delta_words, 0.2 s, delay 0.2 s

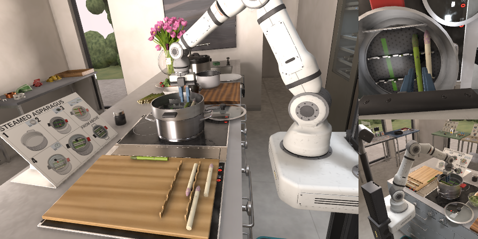R -8 329 1007, 1 100 2, 97 0 -24, 17. Base. Camera 1419, -4 39 92, 99 11 0

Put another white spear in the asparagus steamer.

R left 4 up 27 near 41 tipnear 1 cw 21 tipright 2 open 3 B500500500
